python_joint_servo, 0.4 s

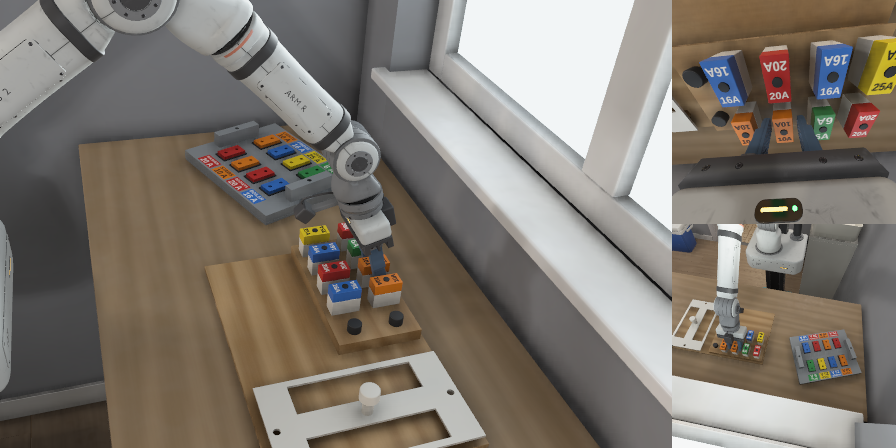R joints 1 46 91 0 28 0, 714 -7 63, 27 0 -96, 0 100 -1, 36. Torso joints 503. Camera 309 -837 776, 31 76 -57, 94 -32 7
arm.servo_j([0.010, 0.806, 1.584, -0.005, 0.483, -0.008])
arm.gripper.move(0.036)
torso.move(0.503)

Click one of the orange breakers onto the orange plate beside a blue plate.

arm.servo_j([0.010, 0.807, 1.583, -0.005, 0.484, -0.008])
arm.gripper.move(0.002)
